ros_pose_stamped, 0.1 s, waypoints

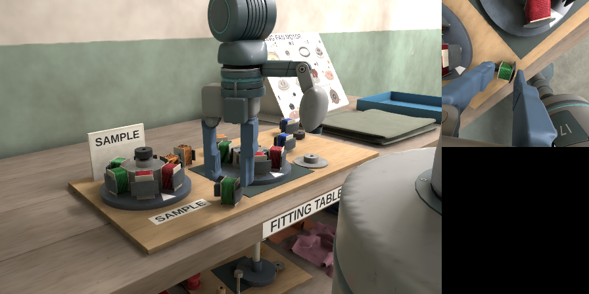R 408 -34 59, -1 0 -100, -84 -54 1, 39. Camera -17 343 292, 75 -59 -31, -62 -78 -1
pose: {position: {x: 0.4082, y: -0.0344, z: 0.0591}, orientation: {x: 0.878, y: -0.478, z: -0.005, w: 0.003}}
gripper: {position: 0.0395}

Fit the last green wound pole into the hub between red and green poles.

pose: {position: {x: 0.4086, y: -0.0337, z: 0.0504}, orientation: {x: 0.875, y: -0.484, z: -0.005, w: 0.003}}
